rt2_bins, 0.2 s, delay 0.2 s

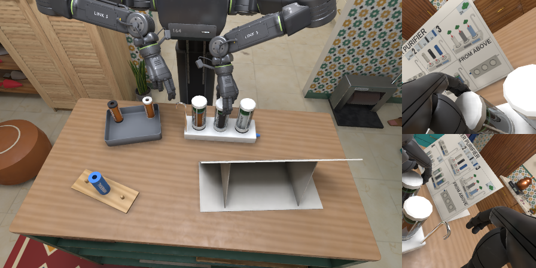R 447 -61 248, 0 0 -100, 82 57 0, 70, tips 13 -2 105, 20 80 106, 6 80 106, -8 34 55, -18 33 50. L 423 134 163, -1 -3 -100, -93 -38 2, 62, tips 13 -2 105, 20 -76 105, 6 -77 106, -9 -34 55, -18 -33 50. Base. Camera 1012 85 775, -59 -3 -80, -6 100 2

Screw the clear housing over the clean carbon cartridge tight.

0 128 128 128 128 128 128 33 128 128 128 128 128 128 128 128 128 128 128 128 128 128 128 128 128 128 129 129 130 60 128 128 128 128 128 128 128 128 128 128 128 128 128 128 128 128 128 128
